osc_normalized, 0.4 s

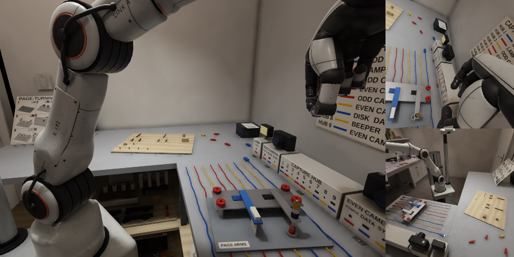R 415 -436 305, 0 1 -100, 95 32 0, 27, tips 23 33 155, 23 101 157, 9 62 106, -14 58 94, -30 55 85. Base. Camera -17 -500 380, 71 65 -27, 67 -74 0

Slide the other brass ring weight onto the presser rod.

done
